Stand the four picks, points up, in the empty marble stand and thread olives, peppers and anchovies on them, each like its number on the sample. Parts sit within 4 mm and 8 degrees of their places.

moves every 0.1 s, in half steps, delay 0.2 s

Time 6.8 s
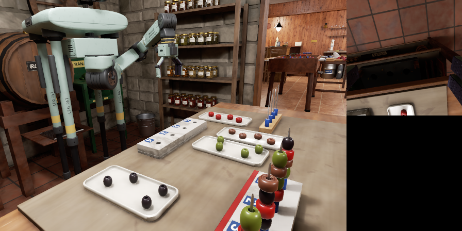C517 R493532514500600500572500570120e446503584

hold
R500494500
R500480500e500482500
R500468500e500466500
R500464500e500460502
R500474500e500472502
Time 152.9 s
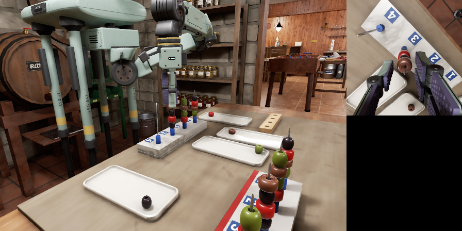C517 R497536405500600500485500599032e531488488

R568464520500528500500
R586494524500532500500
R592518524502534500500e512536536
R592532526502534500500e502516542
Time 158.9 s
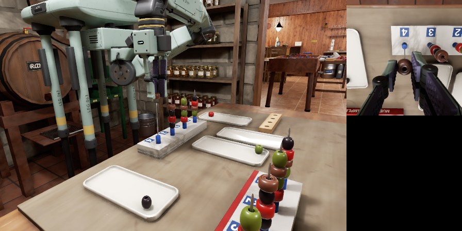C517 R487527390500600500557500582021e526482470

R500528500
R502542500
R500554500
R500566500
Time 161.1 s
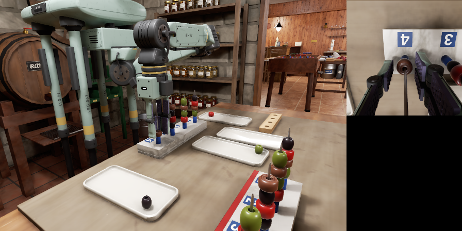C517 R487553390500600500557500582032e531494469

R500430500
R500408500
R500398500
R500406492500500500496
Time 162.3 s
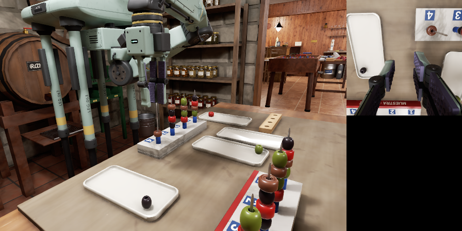C517 R486528369499600501557500582028e520483453

R498566410
R498566412
R496566414
R496562424
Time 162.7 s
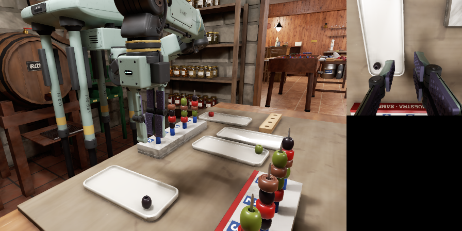C517 R486542350499600501557500582028e515491437

R498554436
R500542454
R500532470
R500520484
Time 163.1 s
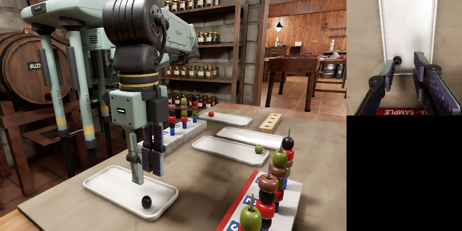C517 R485554334499600501557500582028e505501422

R500510494
hold
hold
hold
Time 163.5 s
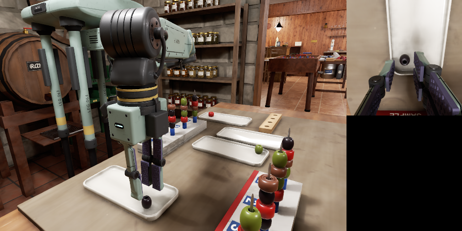C517 R485557332500600500557500582028e504502421

R500506500
R500514500
R500524500
R500526500
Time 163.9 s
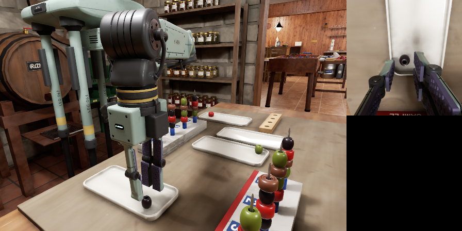C517 R485558332500600500557500582028e504503421

R500520500
R500514500
hold
R500504500
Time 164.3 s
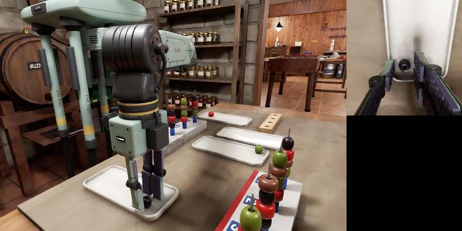C517 R485563332500600500557500582028e505505421

R500500500500500500486
hold
hold
R500500500
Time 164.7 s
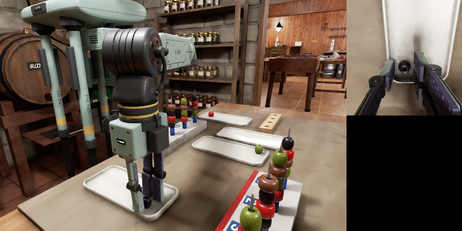C517 R485563332500600500557500582025e505505421

hold
hold
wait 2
R500484500
R500466504
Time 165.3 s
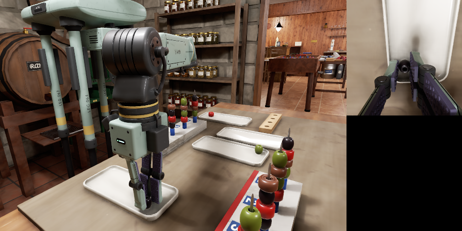C517 R485563332500600500557500582016e505505421

R500442522
R502430544
R502424566
R502434584
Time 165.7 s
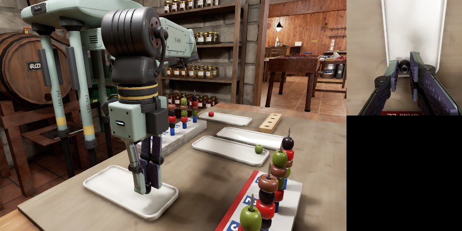C517 R485552337500600500557500582016e507499425

R502440596
R502446602
R504450604
R504452602e532462586
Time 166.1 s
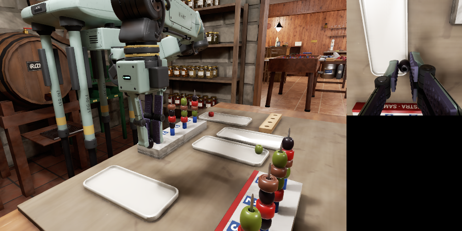C517 R486540353500600499557501582016e515492436

R502452602
R502454598
R502462588
R502472572
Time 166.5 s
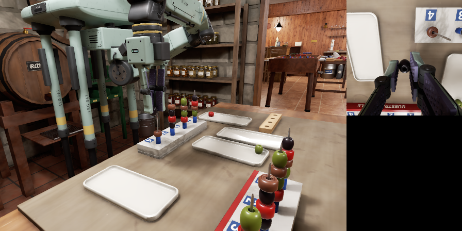C517 R486530375500600499557501582016e522484455

R500484550
R500494534
R500500516
hold
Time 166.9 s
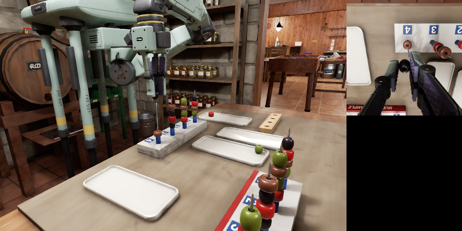C517 R487525389500600499557501582016e525481469

hold
R502508500
R502516502
R500522502
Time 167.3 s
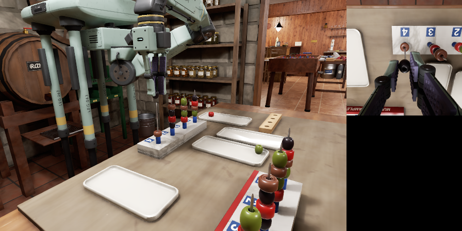C517 R487525390500600500557500582016e526481470

R500524500
R500534500
R500546500
R500556500
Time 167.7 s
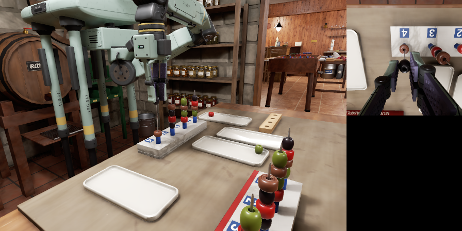C517 R487530390500600500557500582016e527483470

R500558498
R500554500
R500546500
R500532500
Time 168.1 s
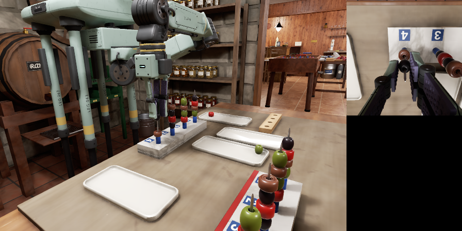C517 R487542390500600500557500582016e529488470

R500520500
R500510500
hold
hold
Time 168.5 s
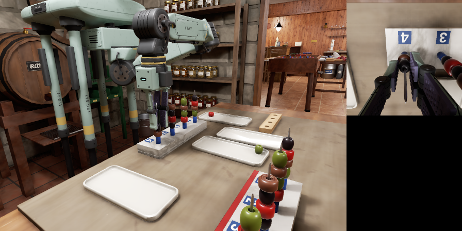C517 R487548390500600500557500582016e530491470

R500500500500500500512
hold
hold
hold
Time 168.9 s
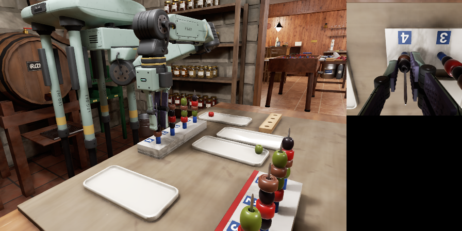C517 R487548390500600500557500582020e530492470

R500498500
R500486500
R500468500
R500442500e488468506
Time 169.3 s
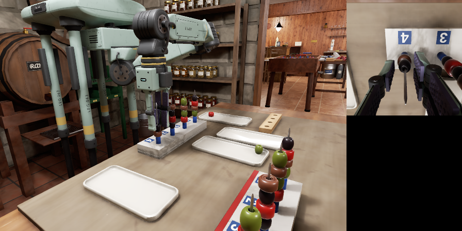C517 R487547390500600500557500582028e530491470

R502418502500498500500
R504402506
R508402512
R522416534500498500500
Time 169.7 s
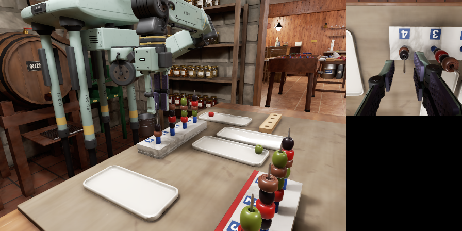C517 R487531391500600500557500582028e527484471

R536438558500498500504
R550470578
R556496586502498500500
R560514592
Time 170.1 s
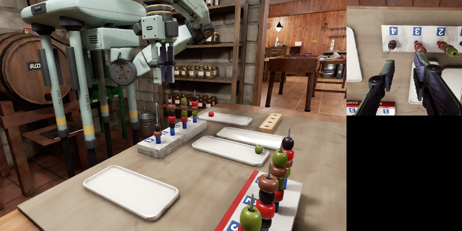C517 R493518399500600499556501583029e526480478

R558522590502498500500e508534600
R558524590
R558524590502498500500e494536598
R558524588e476514608
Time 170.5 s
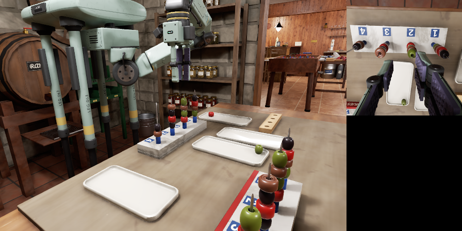C517 R505520419500600499555501584032e529486499

R558522590502498500500e466508604
R558522592e456502604
R556524588500498500500e454508592
R556526588e444498590
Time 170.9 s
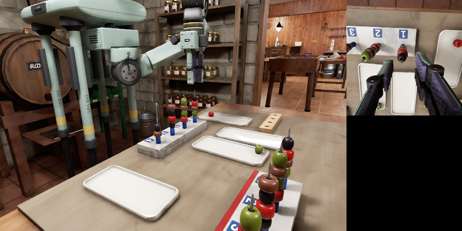C517 R519526440500600499554501584032e523492527

R556528586502498500500e450510576
R554540584e450512570
R550556576e452514562
R538572560500498498500e464524548
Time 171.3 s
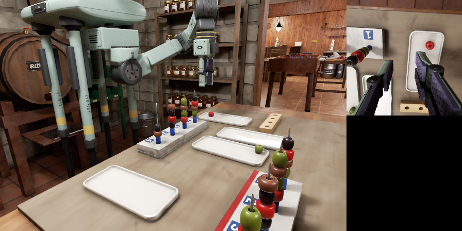C517 R530531456499600500553501585032e514493540

R526582542
R514582522
R506572508
R500550502
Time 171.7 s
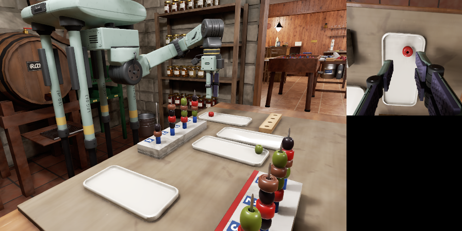C517 R537547468500600499552501585032e507499552

R500530500
R500514500500498500500
hold
R500500500
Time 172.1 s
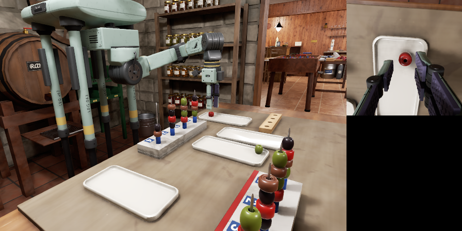C517 R537557468500600500552500585032e507505553

hold
R500502500
R500508500
R500514500
R502522500
R500524500
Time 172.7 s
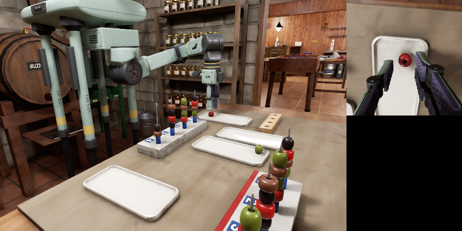C517 R537558468500600500551500586032e507506553

R500520502
R500514502
R500508500
hold
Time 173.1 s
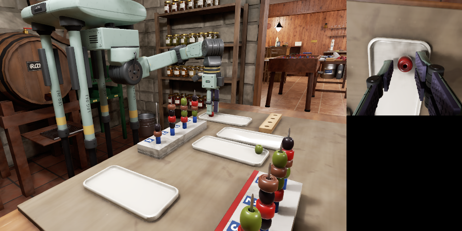C517 R537562468500600500551500586032e507508554

hold
R500500500500500500486
hold
hold
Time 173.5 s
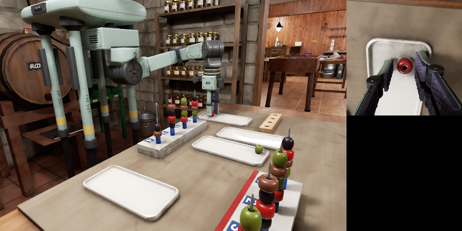C517 R537563468500600500551500586032e507509554

hold
hold
hold
R500486500
R500468500
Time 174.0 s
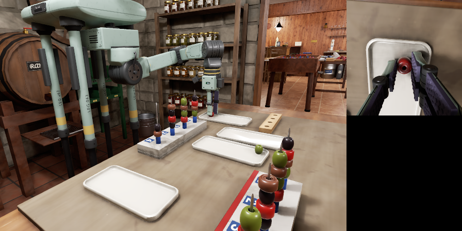C517 R537563468500600499551501586020e507509554

R500444500
R500424500
R498408496
R492402488
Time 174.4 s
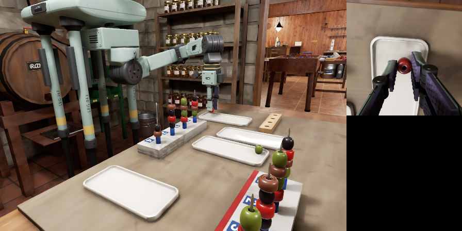C517 R537557468500600500551500586020e507505553

R480408468e508440468
R468422448
R456440432
R450456420
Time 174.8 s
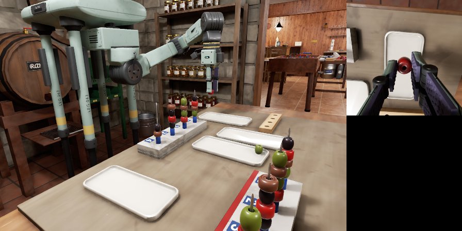C517 R535537465500600499551501586020e507495550

R446472416e526454434
R444482412e538474426
R444488412e546490420
R444488410e542488414
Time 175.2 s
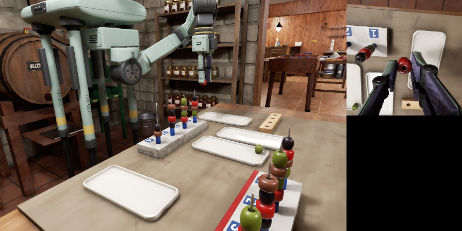C517 R525526449500600500551500586020e512484537

R442486412e542496406
R442486412e538498402
R444488412e536506396
R444488412e522496394
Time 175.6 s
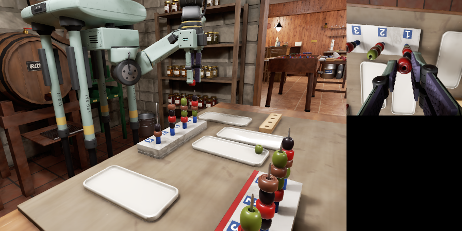C517 R513523430500600500551500586020e522481518

R444488414e516498394
R444488412e510502390
R446494414e498496398
R448500418e490490406
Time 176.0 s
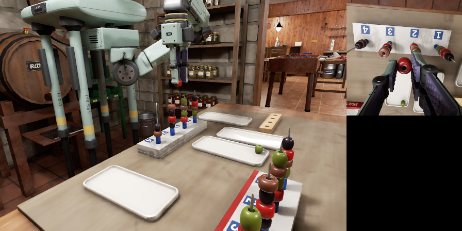C517 R500520412500600500551500586020e527481495

R456510432e498512416
R466520446e502528430
R480526468
R492522486
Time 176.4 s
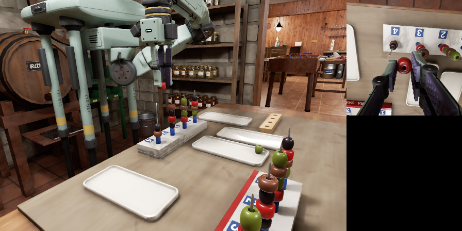C517 R489521393500600500551500586020e526483471

R496514498
hold
hold
hold
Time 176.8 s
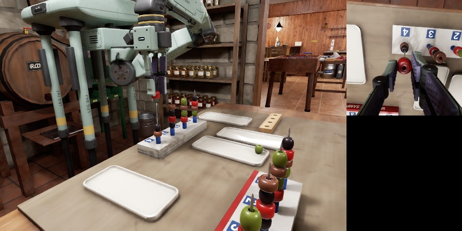C517 R487525390500600500551500586020e527484469

R502506500
R502516500
R502524500
R500526500
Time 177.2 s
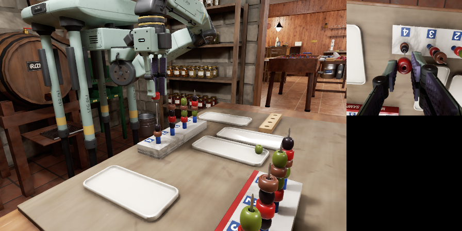C517 R487527390500600500551500586020e527485469

R500538500
R500548500
R500552500
R500548500
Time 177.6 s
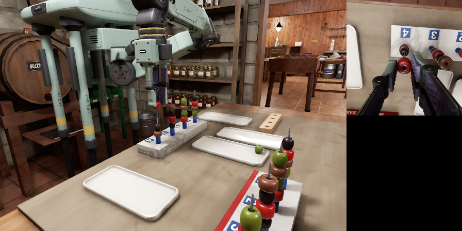C517 R487533390500600500551500586020e528487469

R500534500
R500522500
R500510500
hold
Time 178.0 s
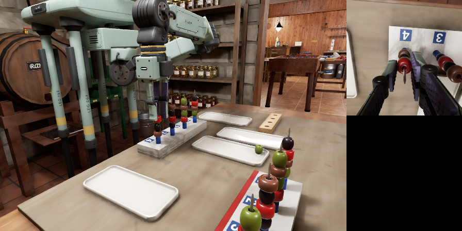C517 R487542390500600500551500586020e530492469

hold
R500500500500500500512
hold
hold
hold
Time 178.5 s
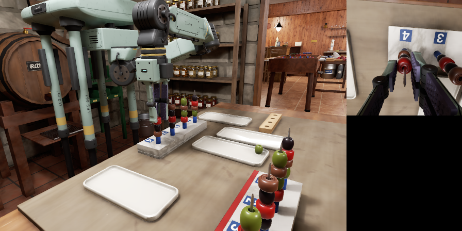C517 R487543390500600500551500586021e530492469

R500498500
R500486500
R500470500
R500444500
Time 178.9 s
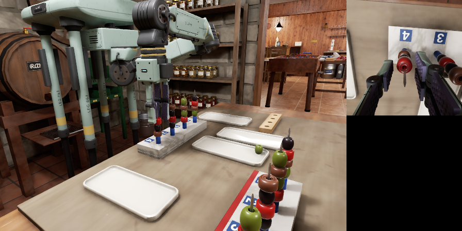C517 R487542390500600500551500586032e530492469

R502424500
R512416498
R528424496500500500495
R554454492
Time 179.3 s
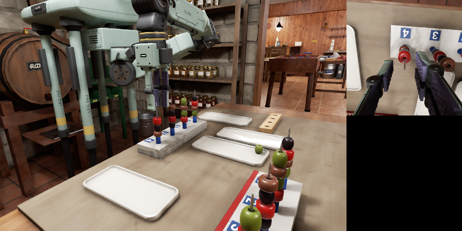C517 R487532390500600499551501586032e528488469

R576492490
R592526488502500500500
R594544488
R592552490
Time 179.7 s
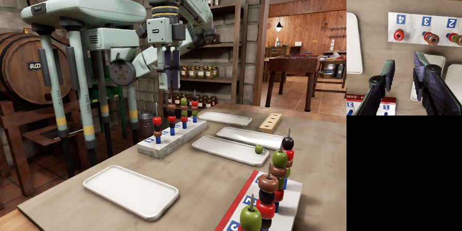C517 R497521389500600499551501586027e528486471

R590556490
R590558488
R590558488
R592556488
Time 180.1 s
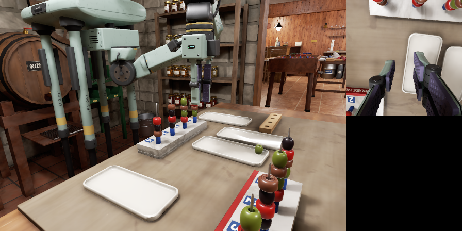C517 R519533386499600500551500586027e532495473

R588554490
R586556490
R582554488
R570548490
